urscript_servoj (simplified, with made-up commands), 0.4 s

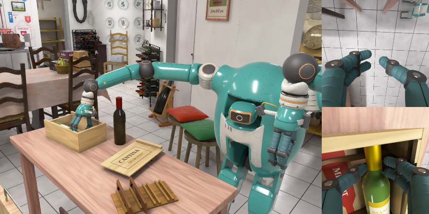R joints 67 84 -68 59 -72 58 159, 552 -600 902, 36 4 -93, 93 12 36, 28, tips 0 -23 145, 12 22 146, -12 22 146. L joints 94 73 -54 97 -78 108 -133, 468 281 1104, 0 0 -100, -100 1 0, 13, tips 0 15 145, 12 -15 146, -12 -15 146. Torso joints 469. Base. Camera 1108 464 1441, -68 -65 -33, -70 72 3
right: servoj([1.1695, 1.4675, -1.1858, 1.0237, -1.2507, 1.0047, 2.7833])
right: rq_move(198)
right: set_thumb([0.000, -0.023, 0.145])
right: set_index([0.012, 0.022, 0.146])
right: set_middle([-0.012, 0.022, 0.146])
left: servoj([1.6327, 1.2766, -0.9423, 1.6896, -1.3659, 1.8800, -2.3135])
left: rq_move(230)
left: set_thumb([0.000, 0.015, 0.145])
left: set_index([0.012, -0.015, 0.146])
left: set_middle([-0.012, -0.015, 0.146])
set_torso([0.469])
set_base([0.000, 0.000, 0.0000])

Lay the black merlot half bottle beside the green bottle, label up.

right: servoj([1.1962, 1.5301, -1.1739, 1.0837, -1.2527, 1.0494, 2.8076])
right: rq_move(192)
right: set_thumb([0.000, -0.024, 0.145])
right: set_index([0.012, 0.023, 0.146])
right: set_middle([-0.012, 0.023, 0.146])
left: rq_move(229)
left: set_index([0.012, -0.014, 0.146])
